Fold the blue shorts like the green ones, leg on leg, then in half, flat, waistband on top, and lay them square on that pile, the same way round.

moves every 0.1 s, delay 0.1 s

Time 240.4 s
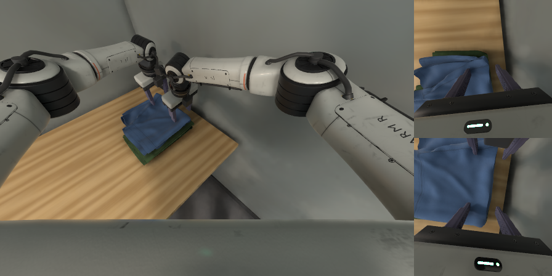C555 R472616360485595528568489573075e543537299 L441616388489596526568489573075e427539300 E500555

R503499502502500499500 L502499502
hold
L501500500
hold
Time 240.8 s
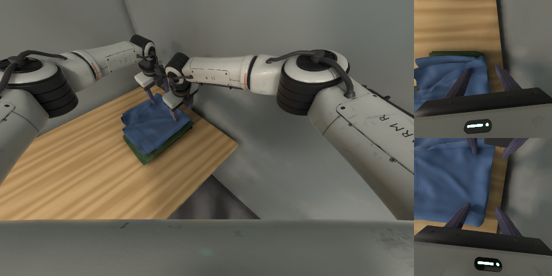C555 R473615361486594531568486572075e544536300 L442616388490596527567486573075e426539299 E500555

L500499500
R499496499 L500495500
R499491499500500500503 L499490499501500500504
R499486498 L499485498
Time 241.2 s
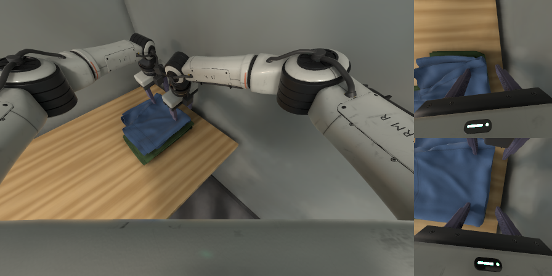C555 R473614360486594531568486572075e544536299 L443614388490596528567486573075e426539299 E500555

R498484496499499500505 L498482496500500500506
R497482495 L498481495499500500500
R497482494499500500506 L497481494499500501507
R497482492499500501500 L496482493498500501500
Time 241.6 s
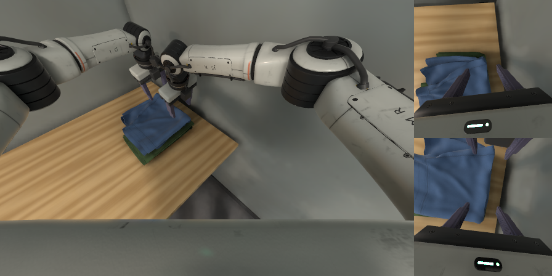C555 R472607359486594530567487573082e544532300 L441607387490596528567486573082e422534298 E500555

R496483491499500501500 L495482492498500501500
R496484490498500501500 L495483490498500501500
R495484488498500501503 L493483488498500501503
R495484486498500501500 L492484487499500501500e486484494
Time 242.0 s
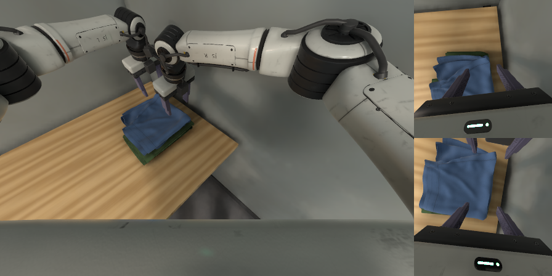C555 R470599354484595528567489573085e546528300 L439599383488596525568489573085e418529297 E500555

R495484485498500501500 L492484486499500502500e486485493
R495485484499500502500 L491485484498499502500
R494485482499500502500 L490486483498500501503
R494487480498500501500 L489487482498500501500
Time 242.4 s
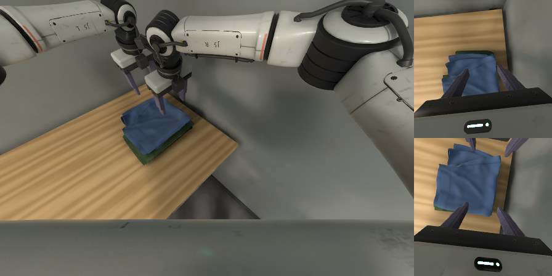C555 R468592348482595527568492573085e548523300 L436592376486596524568492573088e411523294 E500555

R493487479498500501504 L488487481498500501500
R493488479498500501500 L488489480498500501500
R494490481498500501500 L488491481498500501500
R495493484 L491493485498500501500
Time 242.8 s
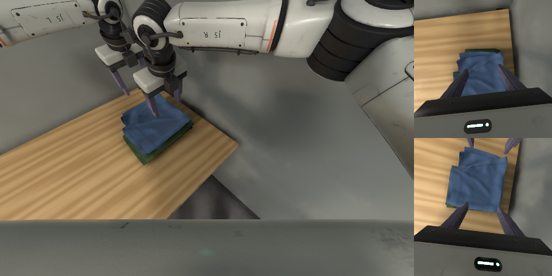C555 R465586338481595524568495573089e549519299 L430586368484596522568495573088e403520289 E500555

R496495488 L493495489498500501503
R498498493 L497498494
hold
R500500500 L500500500
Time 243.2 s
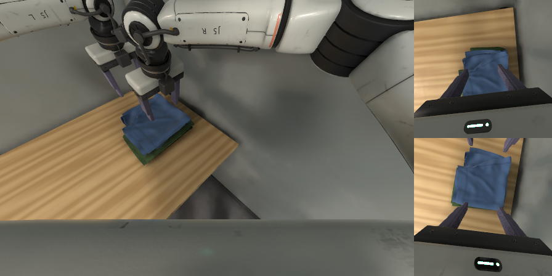C555 R463585334480595524568496573089e549517299 L428584364483597520568496573088e399518287 E500555

hold
hold
hold
R502501503500500500494 L502501504501500500493
R504503506500500499482 L504503509501500499481
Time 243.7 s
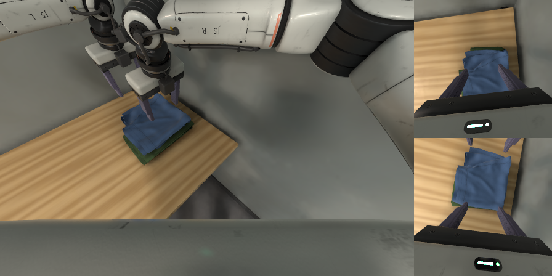C555 R464585334480595523568496573089e549517299 L428584364483597520568497573091e399518287 E500555

R506505510500500497500 L505505513501500498500
R506507512500500496468 L506507515502500498467
R507508513500500496500 L507508517503500498500
R509509513500500496471 L507508518503499498469
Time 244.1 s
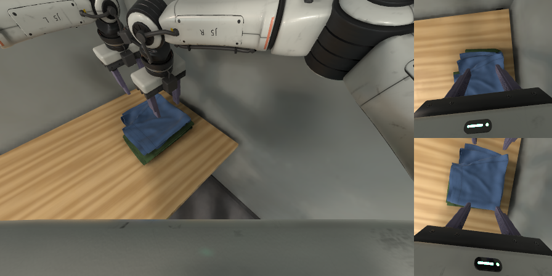C555 R466587339484596523568493573062e548518299 L431587370486596522568493573063e402520289 E500555

R509511513500501496500 L507510518502500498500
R508511513500501496486 L507511517503500498486
R507511512501500496500 L507511516503500498500
R507512511501500496486 L506511515503500498486
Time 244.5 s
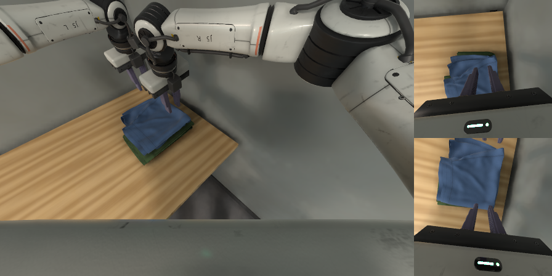C555 R470592344490597523568489573030e545521299 L433592377489596526567488573029e407523292 E500555

R507513510500500496500 L506512514503500498500
R507513510500501496493 L505513514503500498494
R506513510501501496500 L504514513502500498500
R505514509 L504514511
